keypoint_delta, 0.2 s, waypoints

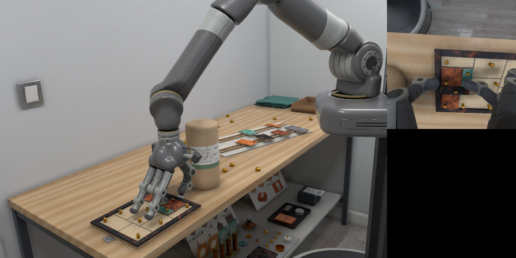R -83 477 945, 0 100 -1, -64 -1 -77, 49, tips 0 -37 158, 30 123 159, 0 35 161, -30 120 161. Base. Camera 510, -2 28 96, 100 5 0

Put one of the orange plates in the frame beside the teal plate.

R501464501502500504496500497t500500500i500503498m500500501r500505496 B500500500
